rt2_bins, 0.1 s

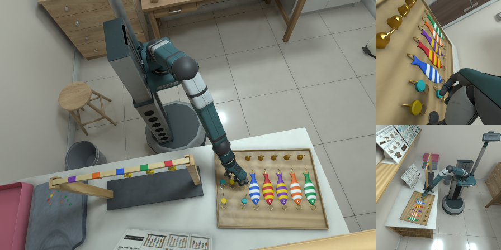R 244 -654 842, -28 -27 -92, 69 -72 0, 23, tips 17 21 106, 17 73 108, 6 44 74. Base. Camera 89 -776 1908, 1 41 -91, 96 -25 -10

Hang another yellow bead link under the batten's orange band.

0 127 127 118 128 128 128 193 128 128 128 128 128 128 128 128 128 128 128 128
